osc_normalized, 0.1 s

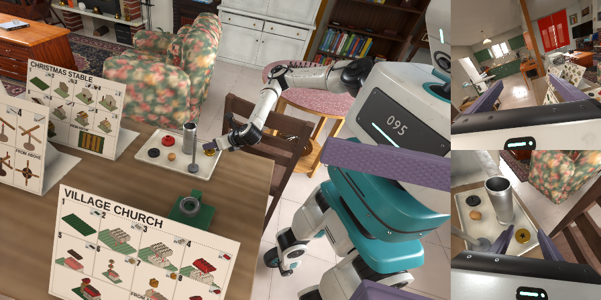R 419 -435 61, 32 -63 -71, -89 -45 -1, 65. L 494 238 608, 88 -47 -7, -47 -86 -19, 128. Base. Camera 610 307 727, -24 -70 -67, -97 21 13

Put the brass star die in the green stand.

[0.006, -0.003, -0.029, 0.000, 0.000, 0.000, -0.02, 0.000, 0.000, 0.000, 0.000, 0.000, 0.000, -1.00, 0.000, 0.000, 0.000]
